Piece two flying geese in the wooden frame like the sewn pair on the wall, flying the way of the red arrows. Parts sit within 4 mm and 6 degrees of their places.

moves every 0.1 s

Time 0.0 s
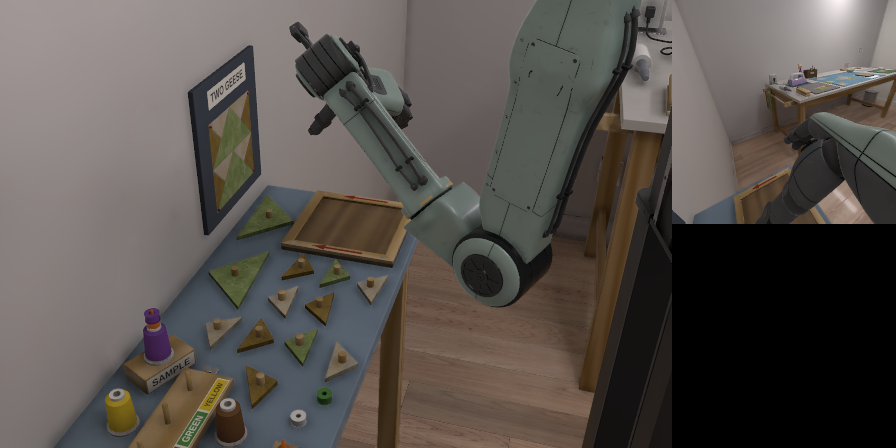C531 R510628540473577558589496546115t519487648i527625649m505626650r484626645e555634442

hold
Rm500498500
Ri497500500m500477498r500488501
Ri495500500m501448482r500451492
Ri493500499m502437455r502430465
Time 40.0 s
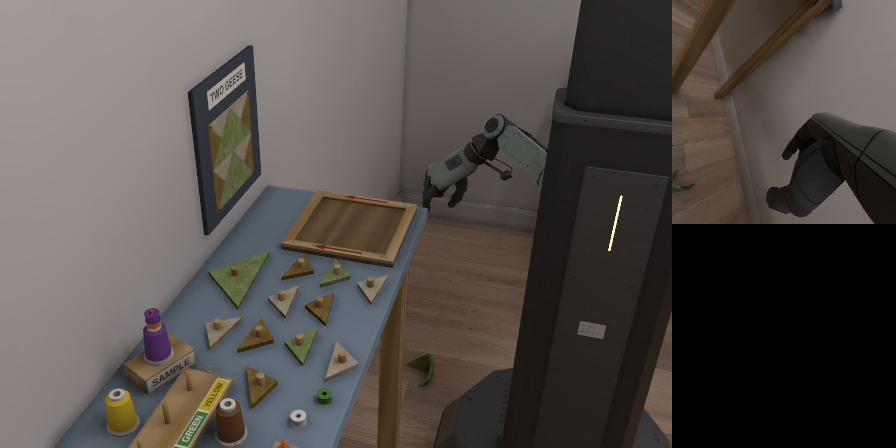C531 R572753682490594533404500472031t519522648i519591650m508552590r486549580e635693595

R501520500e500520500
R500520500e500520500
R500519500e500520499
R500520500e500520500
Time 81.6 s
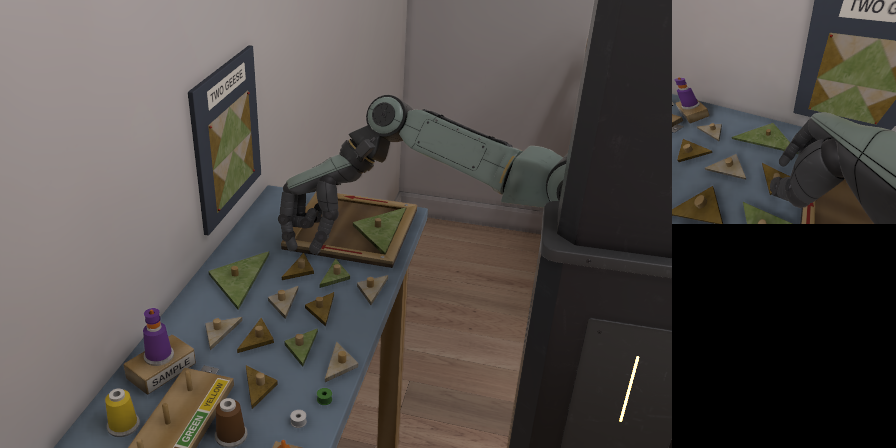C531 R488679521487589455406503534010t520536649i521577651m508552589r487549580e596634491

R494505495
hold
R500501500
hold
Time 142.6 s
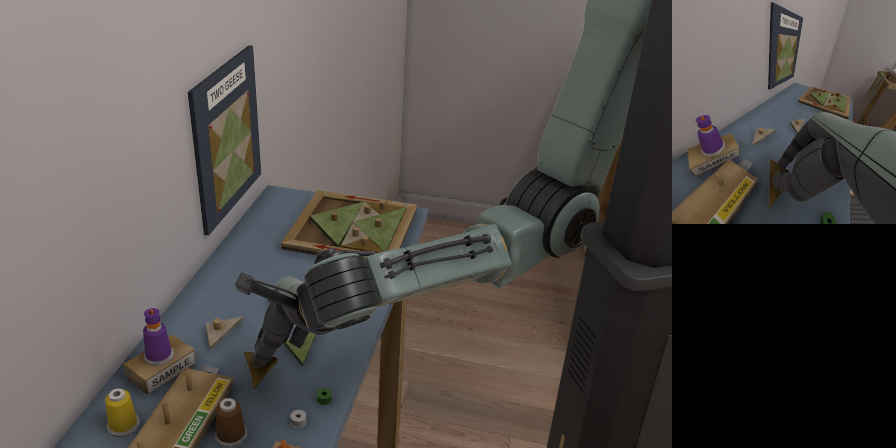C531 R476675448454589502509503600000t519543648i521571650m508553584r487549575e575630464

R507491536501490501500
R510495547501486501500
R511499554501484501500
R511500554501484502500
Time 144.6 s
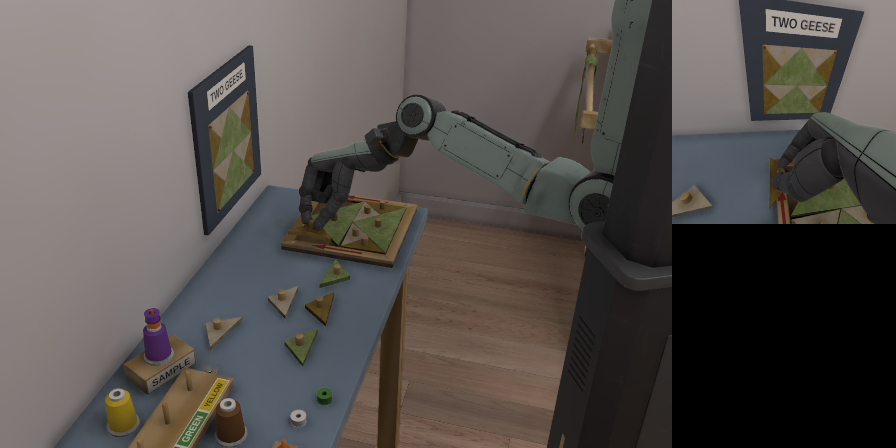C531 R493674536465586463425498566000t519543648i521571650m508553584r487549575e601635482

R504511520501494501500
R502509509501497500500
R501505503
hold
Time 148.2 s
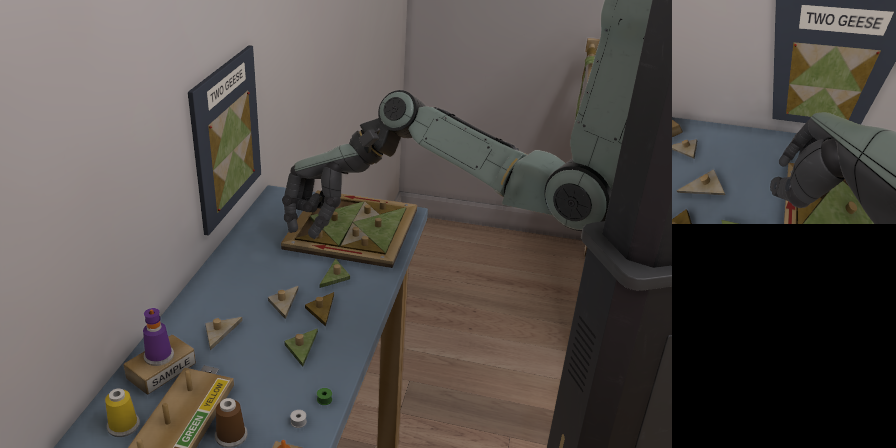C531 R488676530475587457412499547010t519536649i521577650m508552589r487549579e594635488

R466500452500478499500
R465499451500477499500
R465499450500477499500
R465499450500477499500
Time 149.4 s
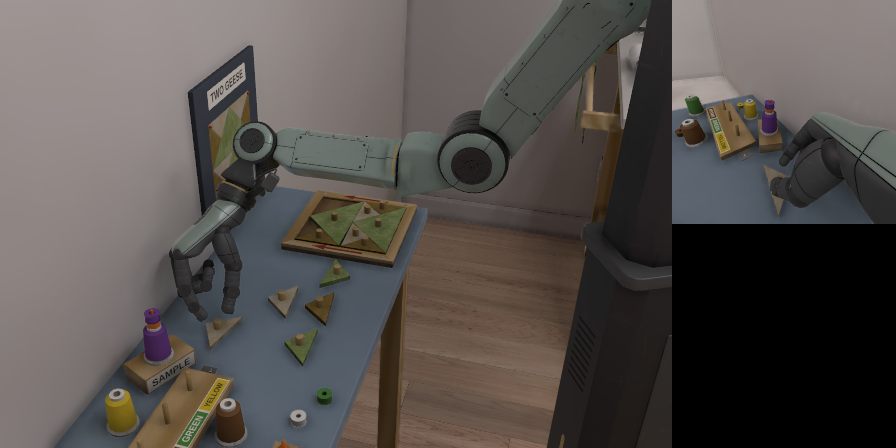C531 R455680478518588455406503467010t519536649i521577650m508553589r487549579e554622495

hold
R500500501500500500500
hold
R500501500
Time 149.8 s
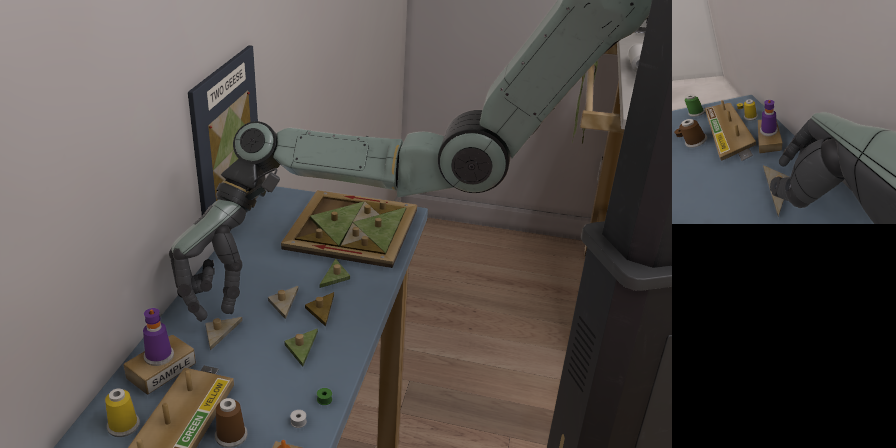C531 R455680478518588455406503467010t519536649i521577650m508553589r487549579e554622495

R500507500
R500513500
R500512500
R500507501
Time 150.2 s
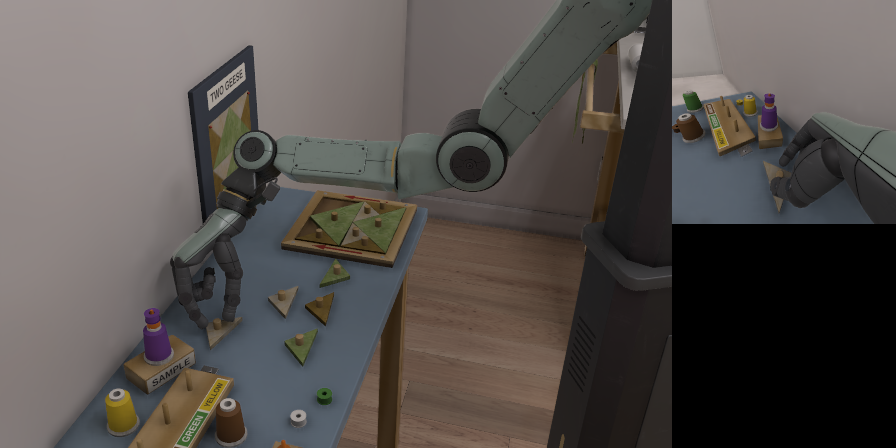C531 R455685478518588455406503467010t519536649i521577650m508553589r487549579e553622495

R500503500
hold
hold
hold
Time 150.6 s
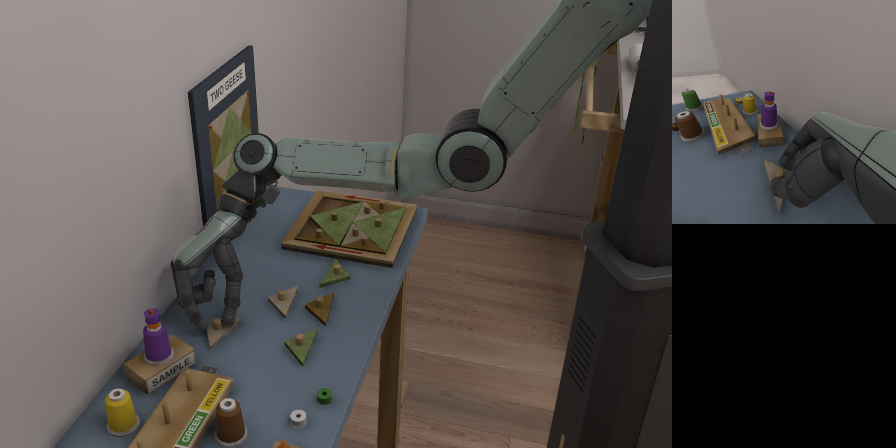C531 R455685478518588455406503467010t519536649i521577650m508553589r487549579e553622495

Rt500501500i500497500
Rt500505500i501494500
Ri501494500
Rt500504500i501494500
Rt500504500
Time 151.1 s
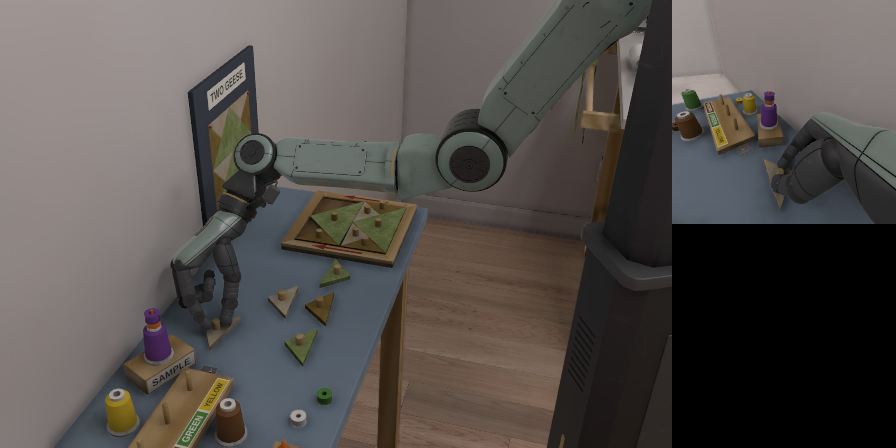C531 R455685478518588455406503467002t520540649i521571651m508553589r487549579e553622495

Rt500501500
Rt500502499i500496498m500500499r500500499
Rm500500497r500500497
R500499500t501505499i501495499m500500496
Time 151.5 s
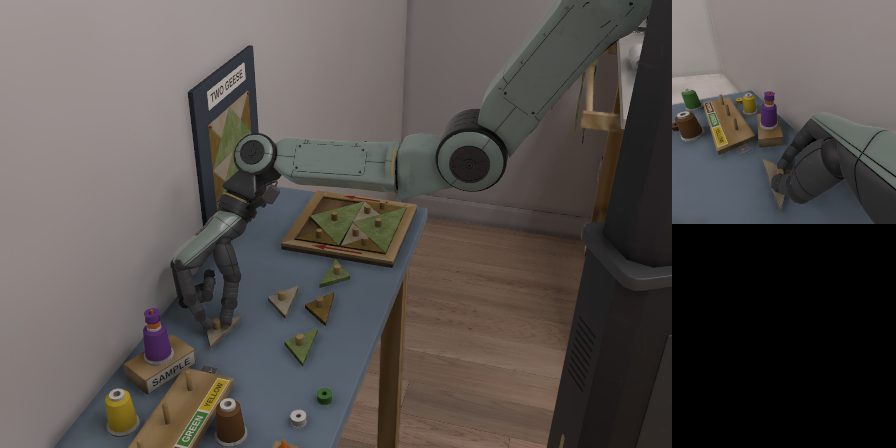C531 R455685478518588455406503467001t519540649i522569650m508553588r487549578e553622495

R500495500t500505499m500500496r500500497
R501489500
R501483500
R500481500
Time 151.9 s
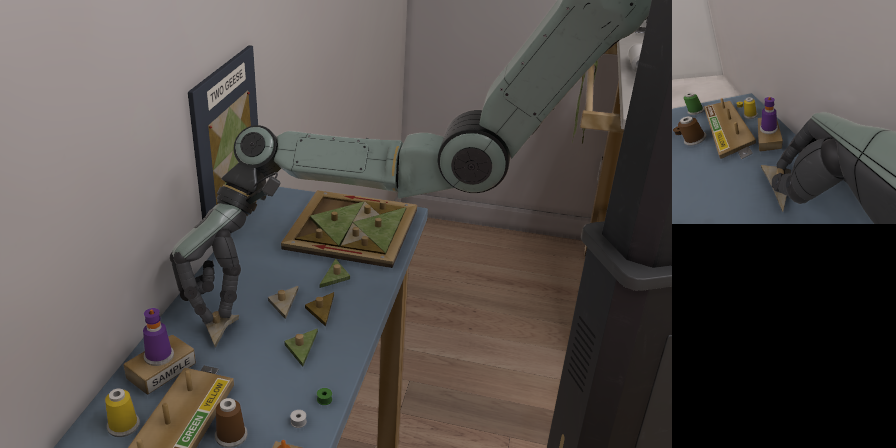C531 R455681478518588455405502467000t519541649i522569651m508553584r487549575e554623495

R500488500
hold
R500500500
hold
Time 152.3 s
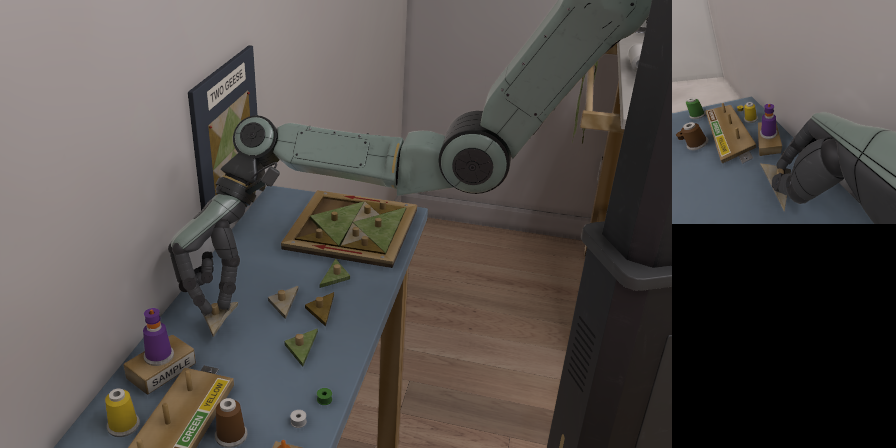C531 R455678478518588456406503467000t519541649i522569651m508553584r487549575e554623495

R501499501
R502495502500502500500
R503491505500506500500t502504499m500500499r500501499
R507489511500513500500
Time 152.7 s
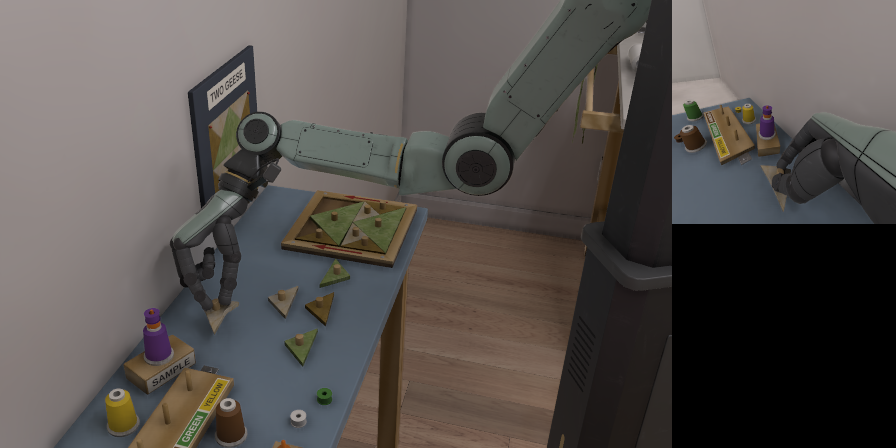C531 R455676480516588455404503471000t519541649i522569651m508553584r487549575e556624494

R510490517500520500500
R514495522500527500500
R517499526500532500500
R518500527500534500500
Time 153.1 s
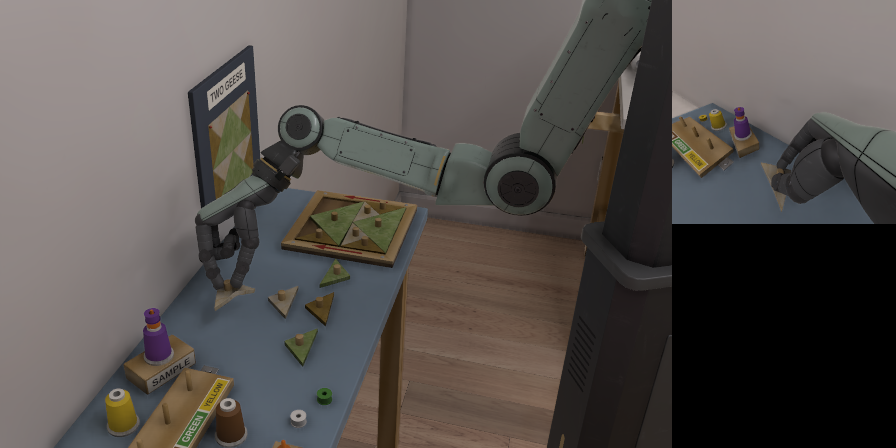C531 R460673489497588452401503511000t520541649i522569651m508553583r487550574e574631490

R517500527500534499500
R517501525500533499500
R516501524501532500500
R515501523501531500500
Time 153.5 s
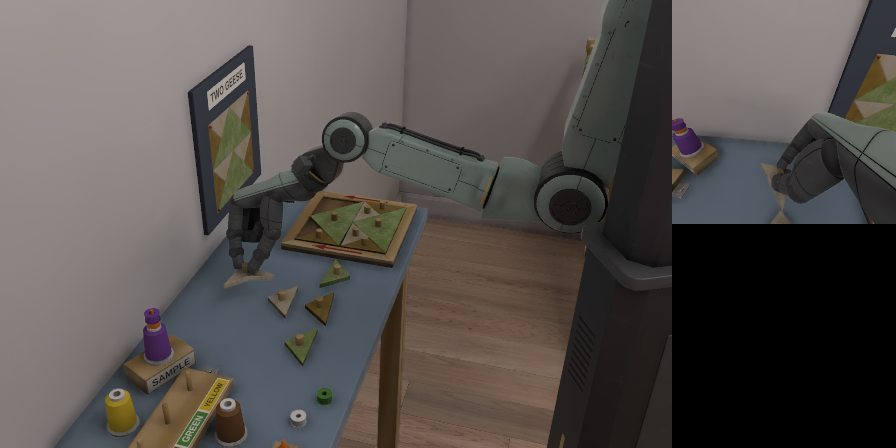C531 R467673501475588459419504558000t520541649i522569651m508553583r487550574e590634485

R514501522501530499500
R513501521501529499500
R513501520501529499500
R513501520500529499500
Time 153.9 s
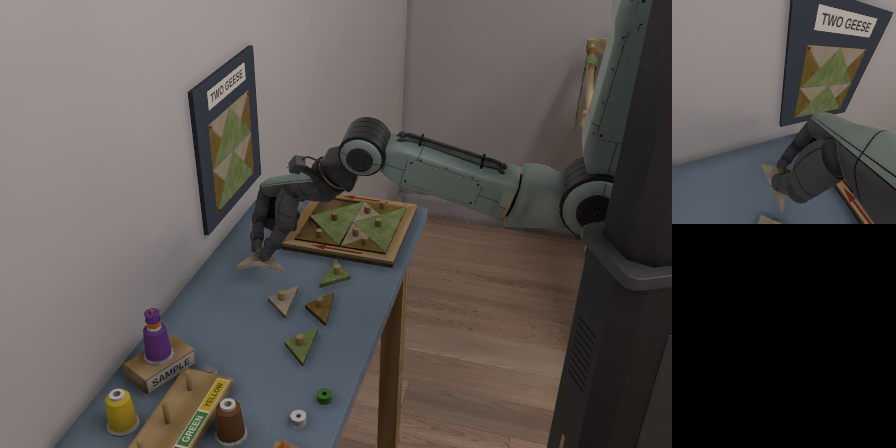C531 R472673511460588474452504588000t520541649i522569651m508553583r487550574e597635482

R513500522500531500500
R513501523501533499500
R513501523501533499500
R513500523500534499500
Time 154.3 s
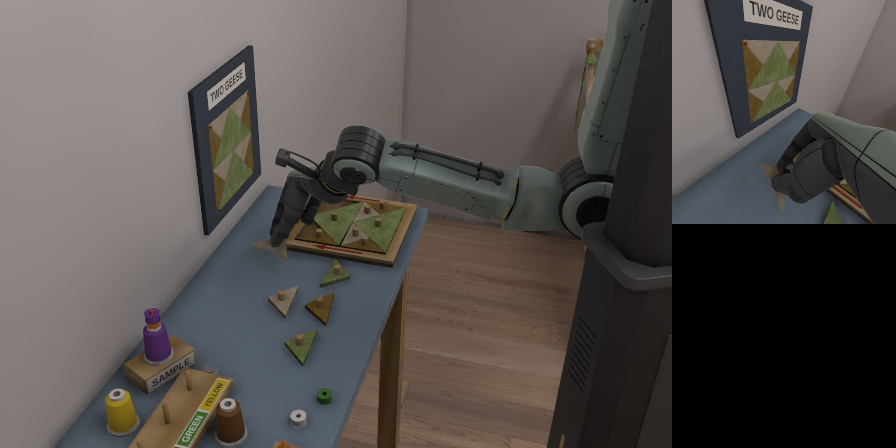C531 R477673521453588493493504600000t520541649i522569651m508553583r487550574e594635482

R513501524500535498500
R512500524500535498500
R512501524500535499500
R511501524500535499500
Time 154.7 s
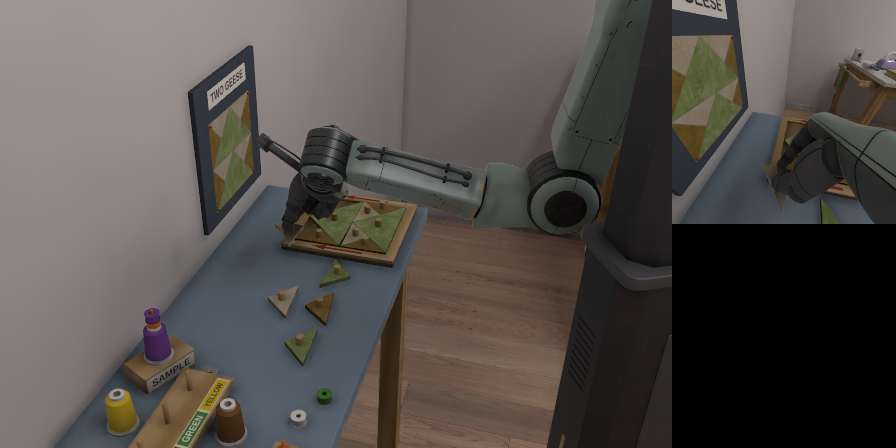C531 R483673532456588517544505590000t520541649i522569651m508553583r487550574e582633484

R511501524500535499500
R510501524500534498500
R508506521499529498500
R506511517499523499500
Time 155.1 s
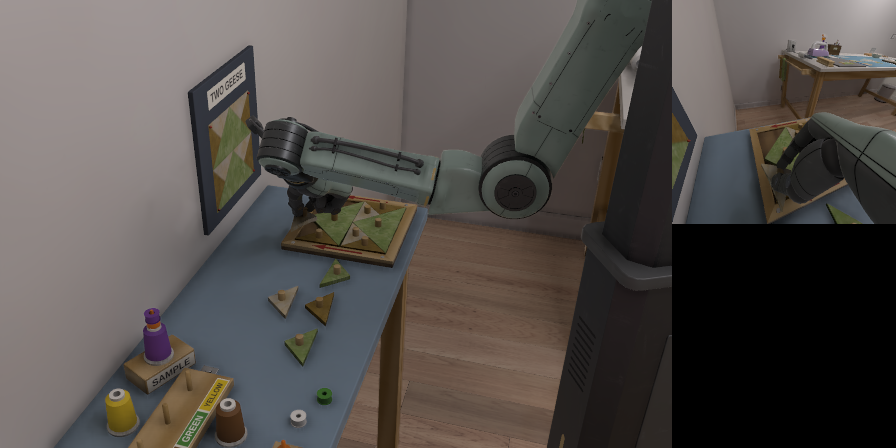C531 R489674545472588538585505552000t520541649i522569651m508553583r487550574e566628488

R505511511500515499500
R503508505500508499500
hold
R500501500
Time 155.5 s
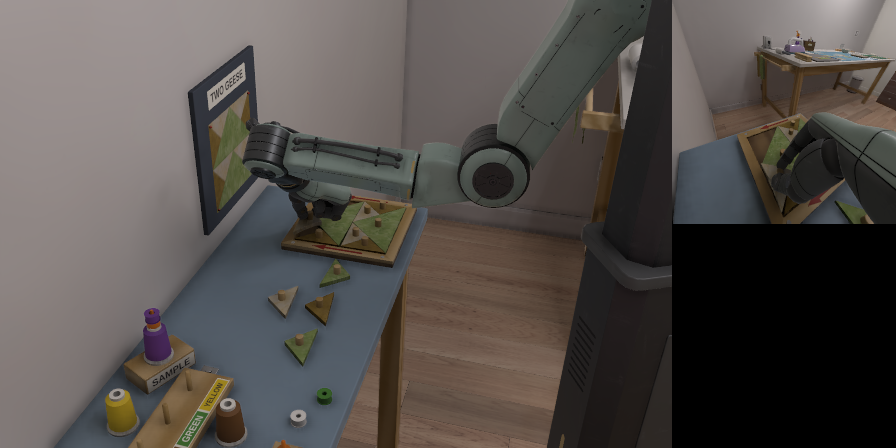C531 R491678548479588541592504539000t520541649i522569651m508553583r487550574e560626490

R500500500
hold
hold
R501504500
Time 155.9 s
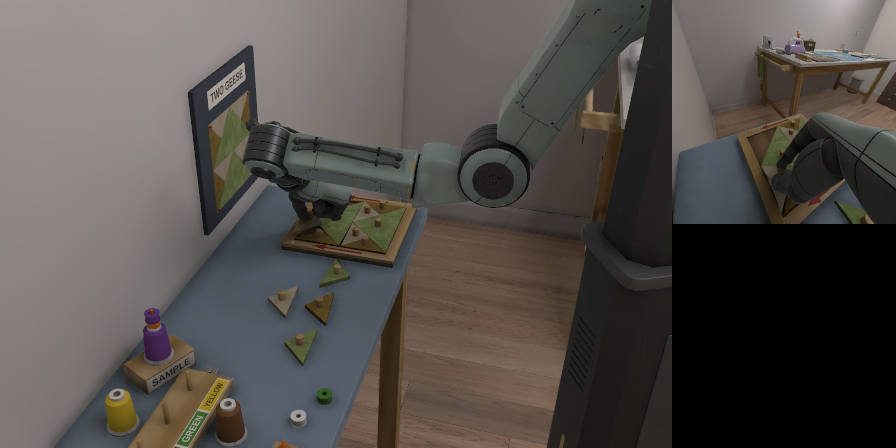C531 R491678548479589541592504539000t520541649i522569651m508553583r487550574e560626490

R501509500
R501510501
R500508500
R500505500
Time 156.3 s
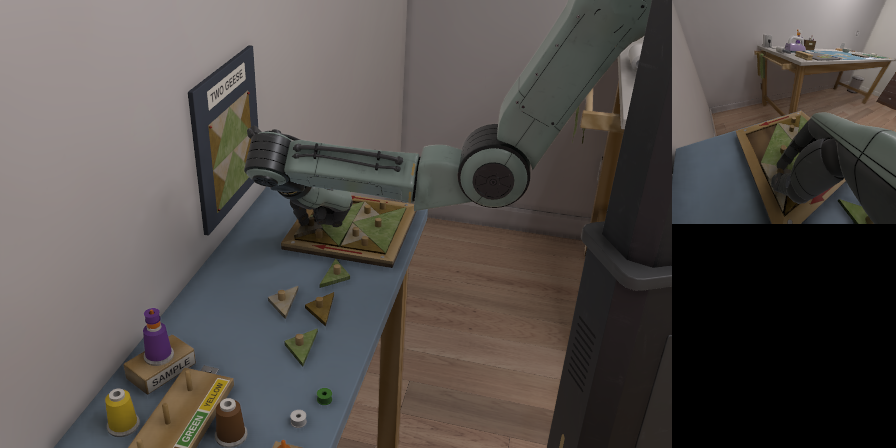C531 R491682548479589541592504539000t520541649i522569651m508553583r487550574e560626490

R501503499
R501503499
R500503500
hold
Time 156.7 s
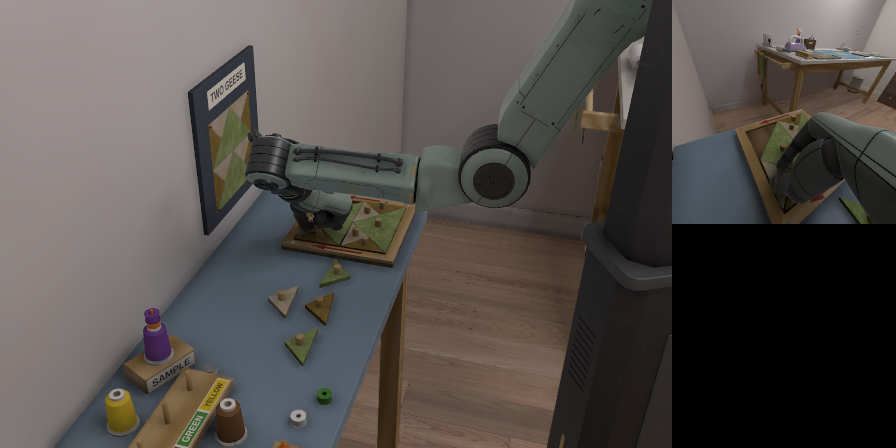C531 R491683548478589541592504539000t520541649i522568651m508553583r487550574e560626490

hold
R500500500t501502500i500498499
R500499500t500501500i500499500
Rt500499500i500501500
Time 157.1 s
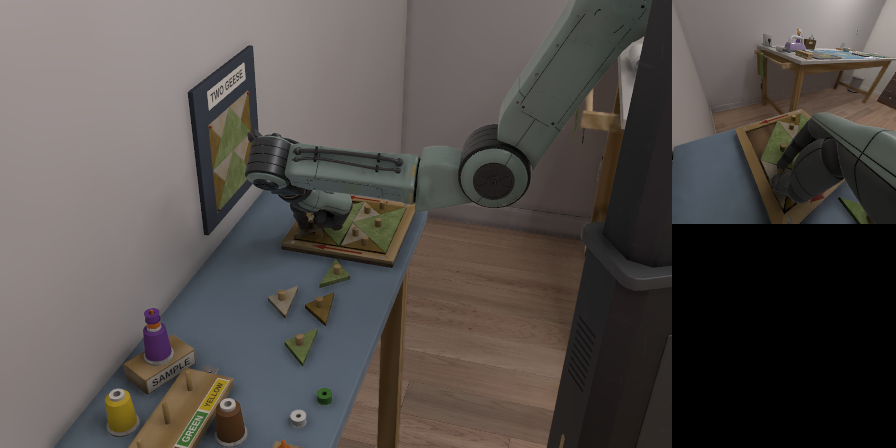C531 R491683548478589541592504539001t520541649i522569651m508553583r487550574e560626490

hold
Rt500499500i500501500
Rt500499500i500501500
Rt500496500i499504500
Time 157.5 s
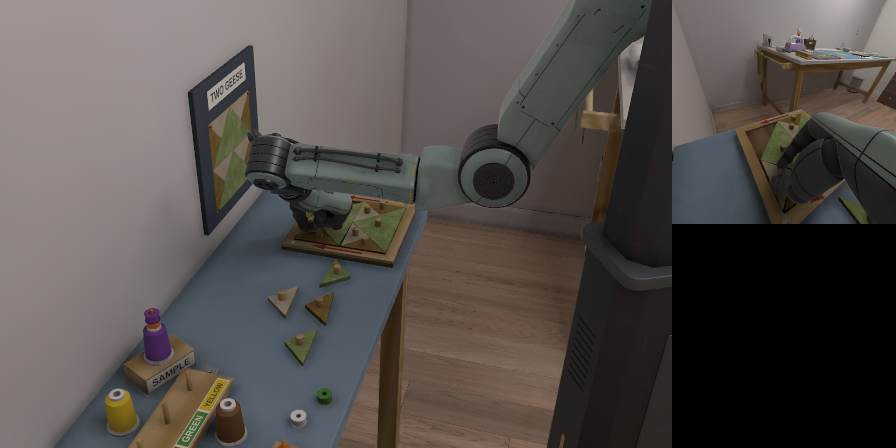C531 R491683548478589541592504539003t520539649i522570651m508553583r487550574e560626490

Rt500494500i499507500m500500503r500499502
R500498500t500496500r500499504
R501497500t500499500i499503499r500499504
R501493500t500501500i500501499m499500503r500500503
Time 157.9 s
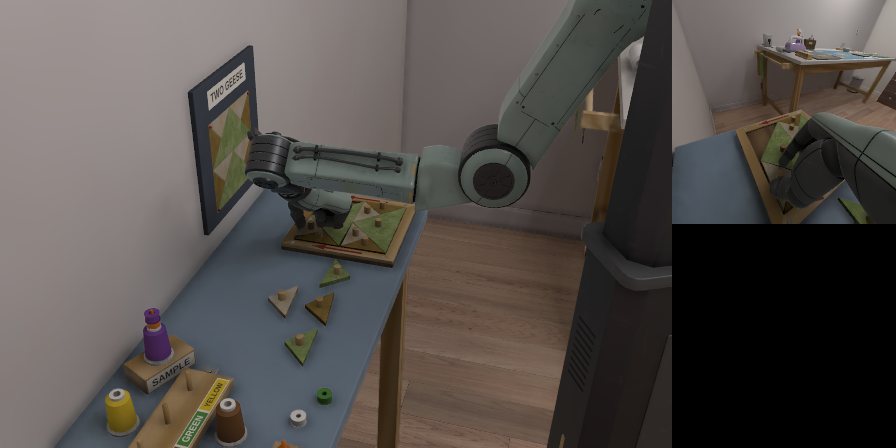C531 R492682548479589541592504539011t519534649i521576651m508553586r487549578e561626490

R500489499500499500500
R500485495500498500500t500501500m500500502r500500501
R502484488500496500500m500500501
R503490477500492500500m500500501
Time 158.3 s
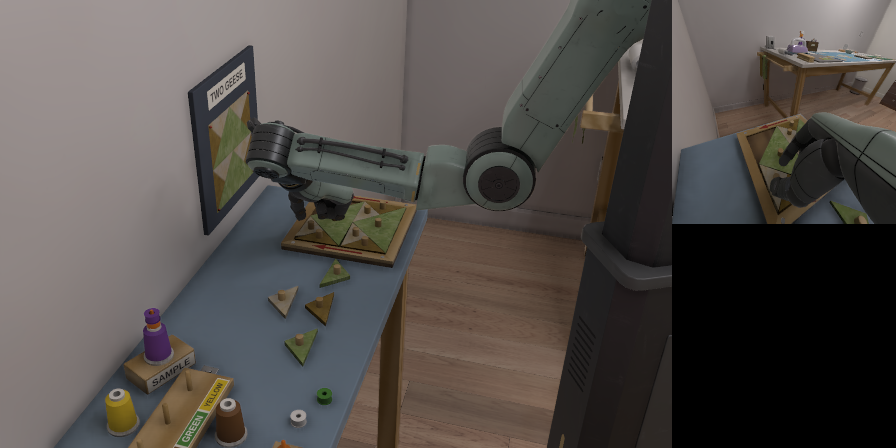C531 R492676545477589540590504542010t520536649i521577650m508553589r487549579e563627489

R504496466500488500500
R505499456500484499500
R506500450500482499500
R506501447500481499500
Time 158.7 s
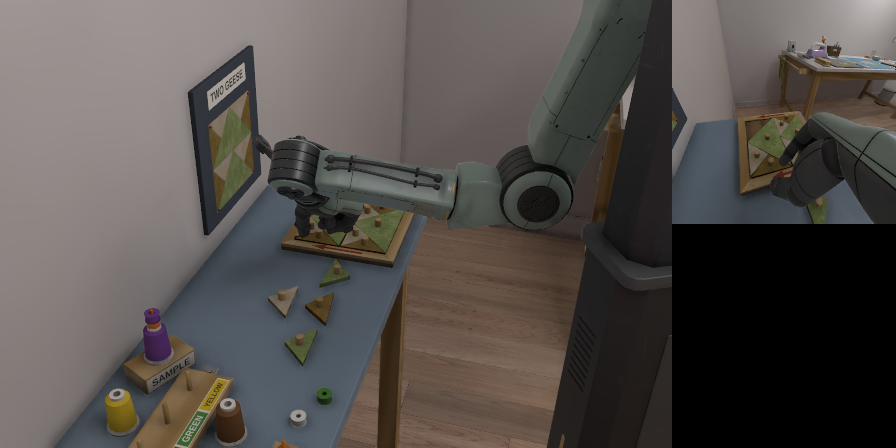C531 R493675529470589535581504559010t520536649i521577650m508553589r487549580e575632482

R506501446500481499500
R505502447500481500500
R505503449499481500500
R504507456499484499500
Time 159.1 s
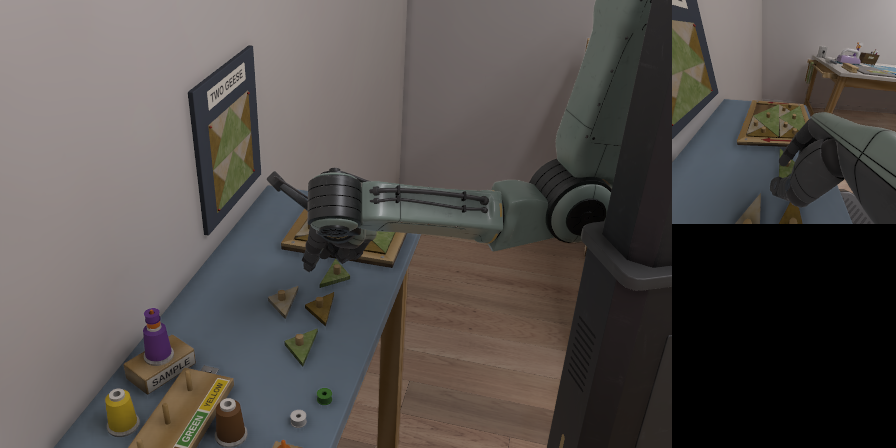C531 R496676502461589524557503582010t520536649i521577650m508553589r487549580e587634478

R503511465499487499500
R501511477499492500500
R501508488499496500500
R500504496
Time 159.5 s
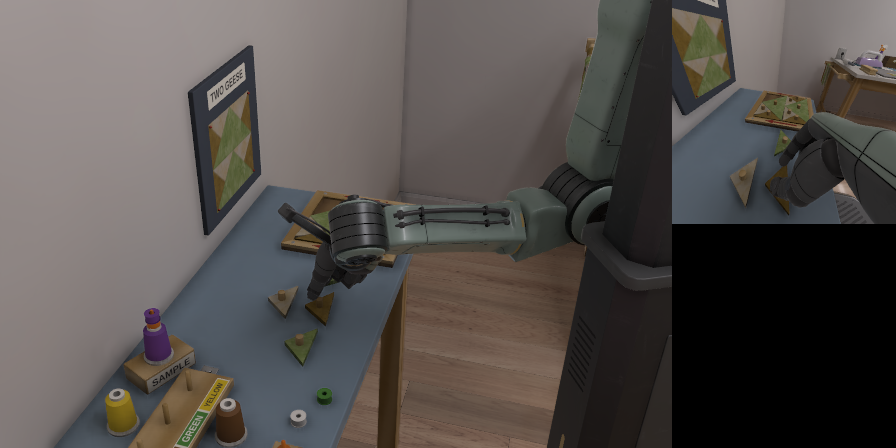C531 R497680491459589519546502589010t519536649i521577650m508553589r487549580e591635478

R500502499500499500500
hold
hold
R500507500
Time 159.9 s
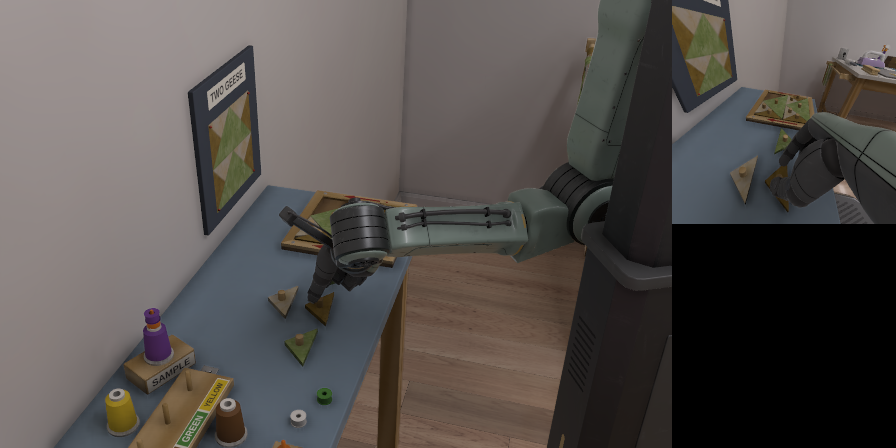C531 R497680491459589518545502589010t519536649i521577650m508553589r487549580e591635478

R500513500
R500512500
R500507500
R500503500
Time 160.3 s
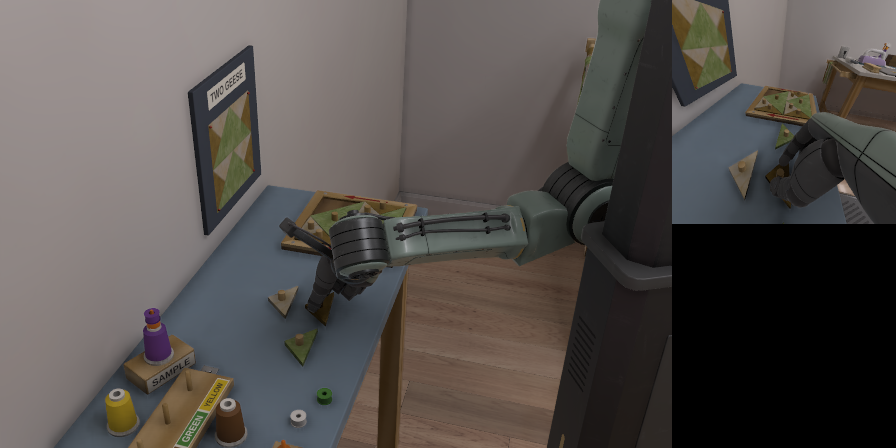C531 R496685491459589519545502589010t519536649i521577650m508553589r487549580e591635478

hold
hold
Rt500502500i500499500
Rt500505500i500496500
Rt500505500
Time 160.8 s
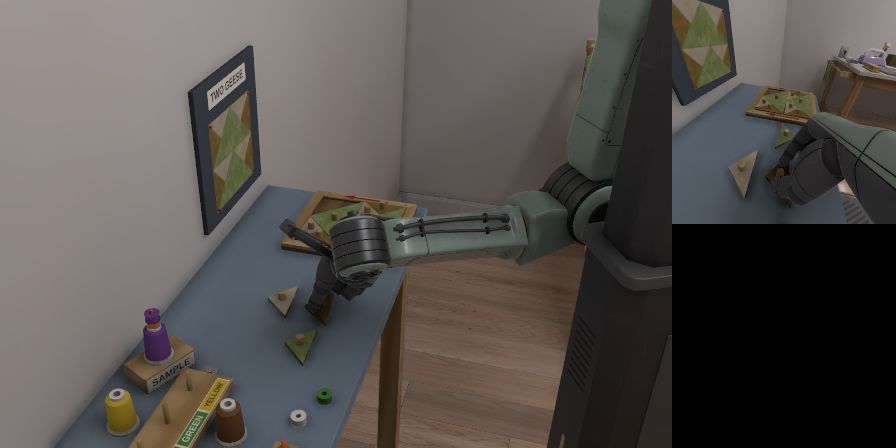C531 R496685491459589518545502589006t520539649i521575650m508553589r487549580e591635478

Rt500505500i500496500
Rt500505500i500496500
Ri501496500
Rt500501500i500499500
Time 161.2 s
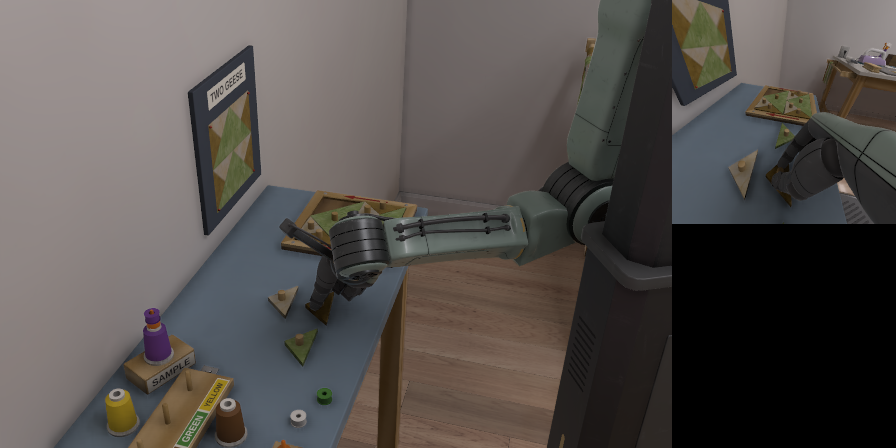C531 R496685491459589518545502589000t520543649i521571650m508553589r487549580e591635478

Rt500503499i500498499m500500498r500500499
R500499500m500500497r500500497
R500495500t500504499i500496499m500500496r500500496
R500489500m500500497
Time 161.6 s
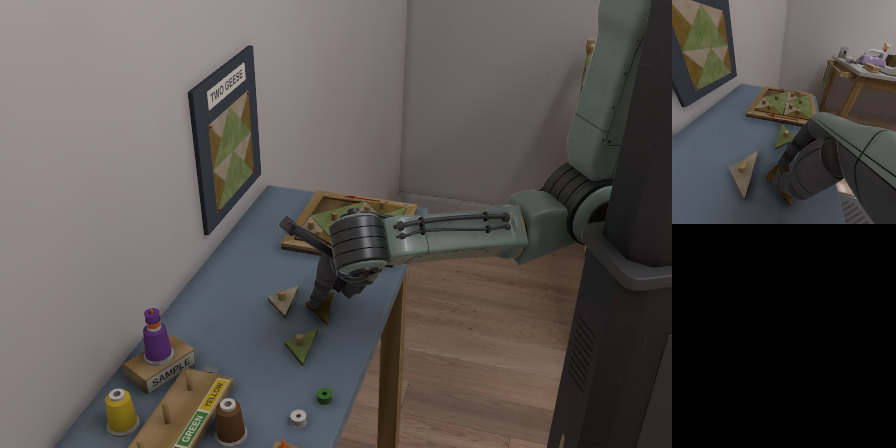C531 R496684491459589518545502589000t519544649i521571650m508553586r487549576e591635478

R500483500m500500497r500501498
R500481500
R500488500
R500496500
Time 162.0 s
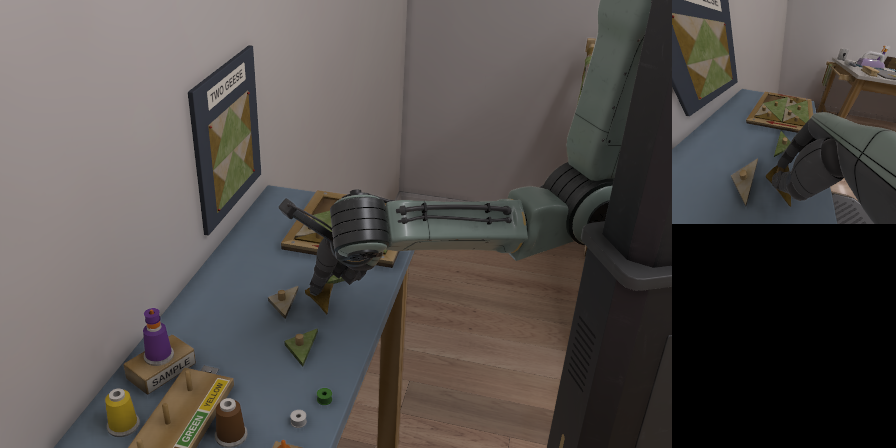C531 R497678491459589518545503589000t519543649i521571650m508553584r487550575e591635478

hold
hold
R501495504500498500500
R501491511500495500500
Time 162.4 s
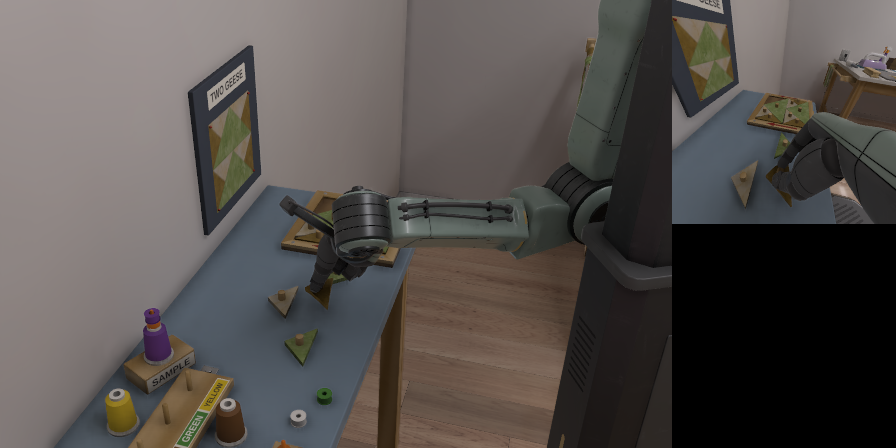C531 R497676492459589517543503590000t519543649i521571650m508553584r487550575e592635478

R503490524500489500500
R504492535500484500500
R505495540500482500500
R505498540500482501500
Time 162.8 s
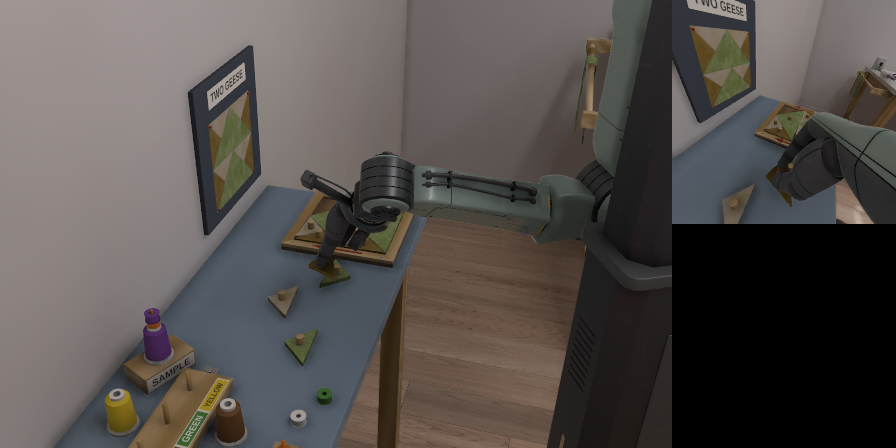C531 R498673507457590506520503598000t519543649i521571650m508553584r487550575e603635482

R505499538501482501500
R504500535501483501500
R504500533501485501500
R504500533501485501500
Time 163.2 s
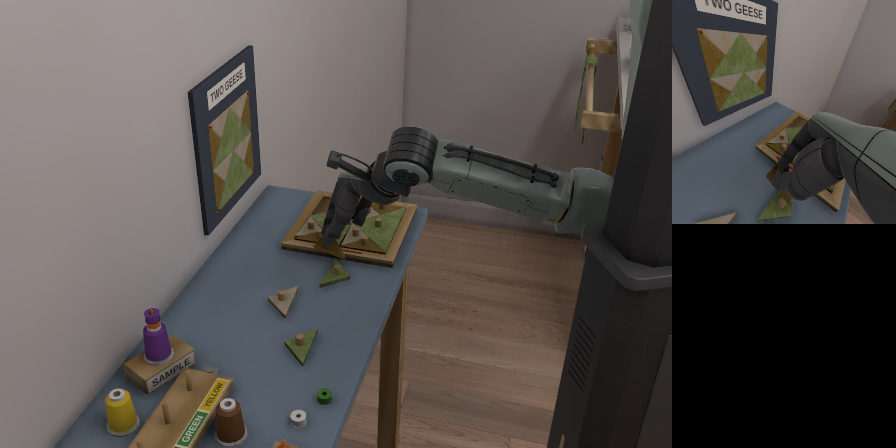C531 R500673522456590495495503600000t519543649i521571650m508553584r487550575e614634479

R504500532501485501500
R503500532501486501500
R502500532501486501500
R503500533500485501500
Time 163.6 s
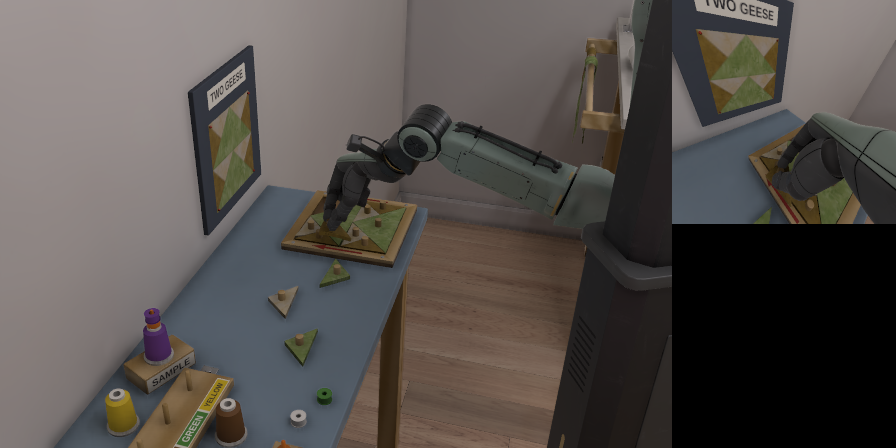C531 R501673535458589485472503596000t519543649i521571650m508553584r487550575e613634475

R503500533500485500500
R503500533501486500500
R502499533501485501500
R503500533501485500500
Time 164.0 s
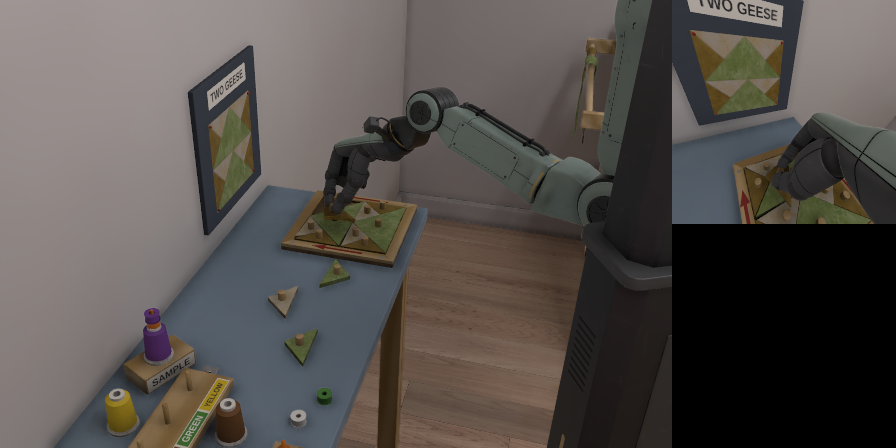C531 R502673550462589475450503587000t519543649i521571650m508553584r487550575e604635478

R503500536501484500500
R503501540500481500500
R503502543500480500500
R503505540501482500500
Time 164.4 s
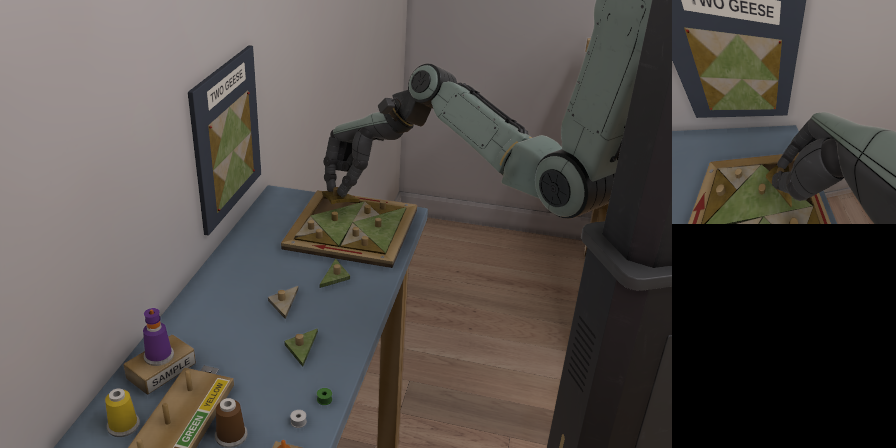C531 R504674565469589466430502571000t519543649i521571650m508553584r487550575e593634494

R502509532501485500500
R502510519500490500500
R501508508500496500500t501504499r500500499
R500505502501499500500
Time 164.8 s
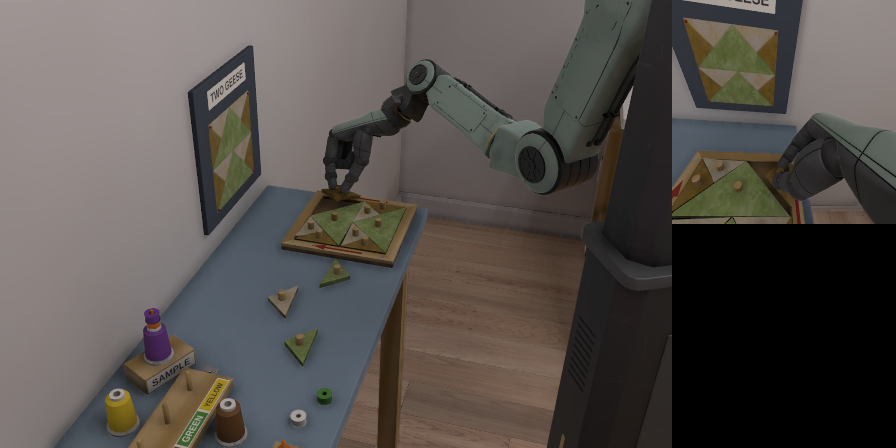C531 R505678574474589462419502559000t519543649i521571650m508553584r487550574e588631506

hold
hold
R502501500
R503502500500499499500
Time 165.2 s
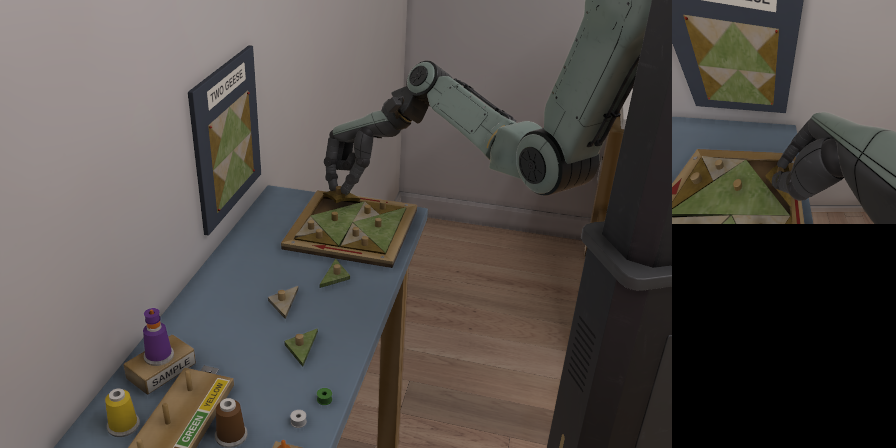C531 R505679574475589462419502559000t520543649i521571650m508553584r487550574e588631506

R502505499
R500507500
R500508500
R500507500
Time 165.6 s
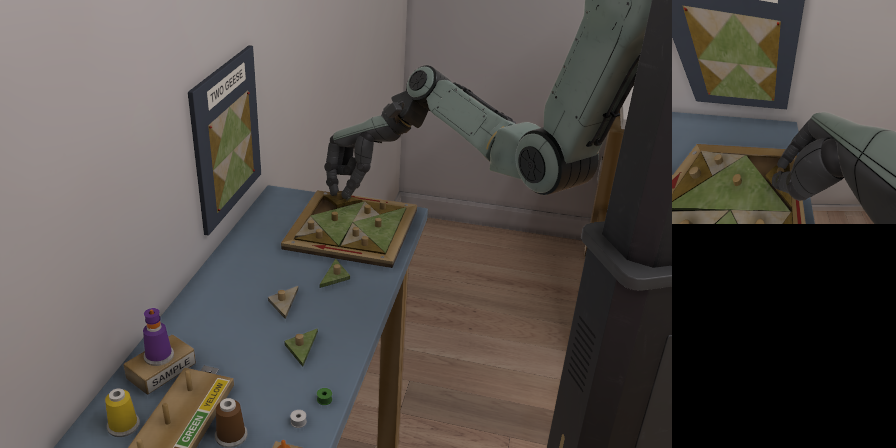C531 R505681574475589462419502558000t520543649i521571650m508553584r487550574e588631506

R502506500
R503503500
hold
hold
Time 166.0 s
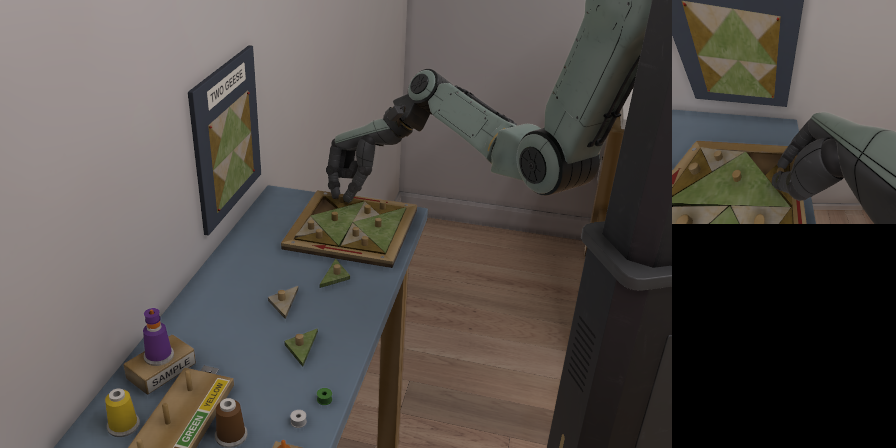C531 R506683574475589462419502558000t520543649i521571650m508553584r487550574e588631506

hold
Rt501502500i500498500
Rt499500500i500499500
Rt500499500i500501500
